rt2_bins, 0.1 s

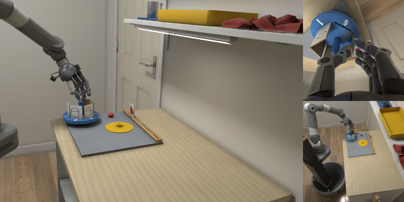R 588 -110 133, 15 -45 -88, 98 17 9, 13, tips 0 -19 176, 30 17 178, 0 17 178, -30 17 178. Base. Camera -643 -797 541, 93 24 -29, 26 -96 5

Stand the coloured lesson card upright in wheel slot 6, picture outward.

0 128 127 142 128 130 130 230 128 128 128 128 128 128 128 128 128 128 128 128 128 128 128
